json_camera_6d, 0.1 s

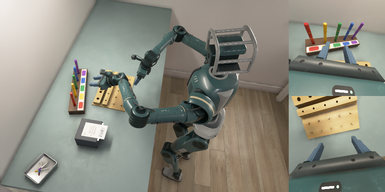R -45 -118 1435, -40 50 77, 19 -78 60, 90. L -306 -88 1354, -87 2 50, 32 -74 59, 44. Base. Camera 1219, 7 -60 -80
{"right": {"position": [-0.045, -0.118, 1.435], "rotation": [-0.898, -0.381, -0.218, 0.185, -0.779, 0.599], "gripper": 0.090}, "left": {"position": [-0.306, -0.088, 1.354], "rotation": [-0.379, -0.672, -0.636, 0.320, -0.740, 0.591], "gripper": 0.044}, "base": [0.000, 0.000, 0.000]}

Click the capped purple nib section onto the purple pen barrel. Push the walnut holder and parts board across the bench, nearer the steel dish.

{"done": true}
